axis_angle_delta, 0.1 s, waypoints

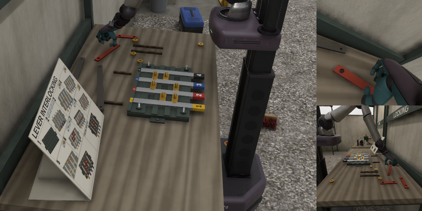R 646 -179 42, 0 0 -100, 89 -46 0, 20, tips 17 23 107, 17 72 108, 6 44 74, -10 40 66, -22 39 60. Base. Camera 414 1509 951, -2 -80 -60, -100 -1 5

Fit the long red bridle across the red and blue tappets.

position: 0.0 0.0 -0.1; rotation: -0.72 -0.68 0.14 0.1; gripper: 1.9; thumb: 0.0 0.0 -0.1; index: 0.0 0.0 0.0; middle: 0.0 0.0 0.0; ring: 0.0 0.0 0.0; little: 0.0 0.0 0.0
base: -0.1 0.0 0.0
